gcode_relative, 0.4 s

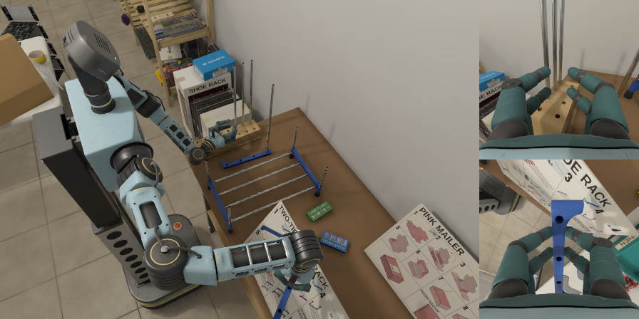R 350 -613 328, 0 0 -100, 60 -80 0, 12, tips 18 -14 131, 19 14 131, -19 13 131, -19 -15 130. L 512 133 135, 93 38 3, 38 -93 1, 24, tips 18 20 131, 19 -20 131, -19 -20 131, -19 20 131. Base. Camera 96 -802 1273, 26 53 -81, 89 -45 -1

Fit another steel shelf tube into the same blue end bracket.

T1 G91 G1 X0.0 Y0.0 Z0.0 A0.0 B0.0 C0.0 S0.3
T2 G91 G1 X-0.6 Y8.4 Z-8.4 A-0.2 B0.7 C2.9 S24.3
